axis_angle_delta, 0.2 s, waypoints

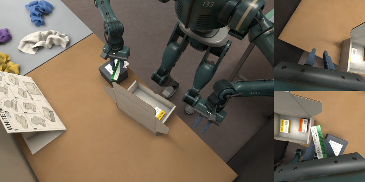R 516 -135 188, 23 9 -97, 42 -91 1, 31. L 501 320 135, 48 3 -88, 4 -100 -1, 26. Base. Camera 856 346 1001, -33 -35 -88, -65 76 -7

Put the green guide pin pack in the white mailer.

right position: -2.0 5.8 -0.6; rotation: 0.00 0.00 -1.00 5.0; gripper: 2.8
left position: 0.0 0.0 0.0
base: 0.0 0.0 0.0
